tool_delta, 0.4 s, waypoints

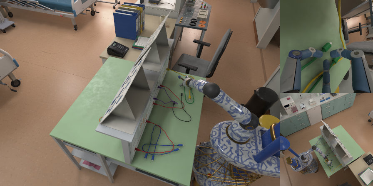R 421 1151 1137, 6 69 72, 89 -36 27, 22, tips 0 -19 132, 16 9 132, -16 9 132. Base. Camera 1185, 0 75 66, 100 0 0

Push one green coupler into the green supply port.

R500498508499500501501i501500500m500500500
